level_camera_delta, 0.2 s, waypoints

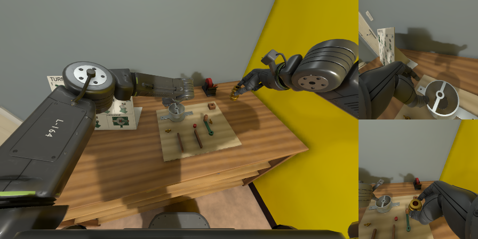R 197 253 351, -51 84 18, 34 0 94, 12, tips 13 23 104, 13 56 105, 6 38 52, -9 36 47, -18 35 43. L -38 442 502, 15 92 36, 93 -1 -37, 26, tips 12 -12 104, 12 -66 106, 6 -36 62, -9 -34 55, -18 -32 51. Base. Head 0 49. Camera 599, 0 76 65, 100 0 0

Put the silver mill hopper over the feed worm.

R500499500500500500488t506538480i508461477m500500500r500499500l500500500 L515512513500492502499t500499500i500500500m500500500r500500499l500500500 B500500500 E500500
